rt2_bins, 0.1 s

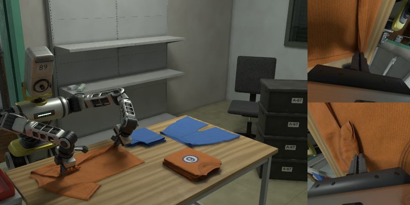R 505 -87 31, -42 0 -91, 91 0 -42, 4. L 413 271 29, -64 -1 -77, -77 0 64, 4. Base. Camera 1765 -606 778, -73 62 -30, 65 76 0

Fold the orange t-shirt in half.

0 128 128 128 128 128 128 243 128 128 128 128 128 128 243 128 128 128
